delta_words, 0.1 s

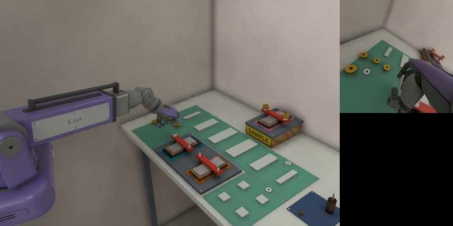R -57 713 1128, -5 99 11, 89 -1 46, 13, tips 17 25 104, 17 70 106, 7 36 86, -8 32 78, -18 32 70. Base. Camera 766, -3 50 87, 100 7 0

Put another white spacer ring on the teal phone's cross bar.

R left 21 down 13 away 54 tipnear 2 cw 4 tipright 1 close 1t500501501i500500500m500500500r500500500l500500500
